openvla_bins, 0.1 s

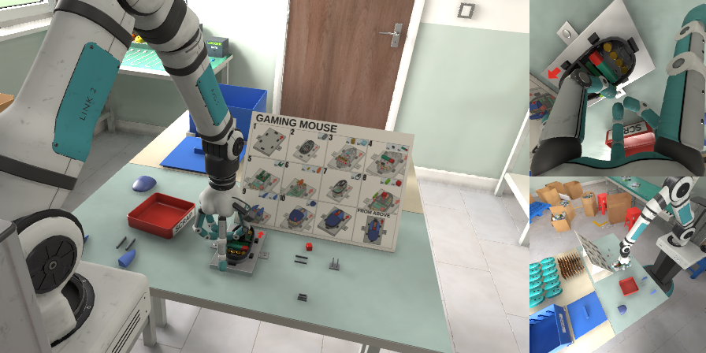R -104 145 976, -6 86 50, -98 -16 15, 17, tips 0 -16 133, 109 -36 132, 10 13 132, -9 14 132, -112 -36 129. Base. Camera 659, 7 -86 -50

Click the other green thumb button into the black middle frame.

127 129 128 128 128 128 28 128 128 128 128 128 128 128 128 128 128 128 128 128 128 128 128 128 128
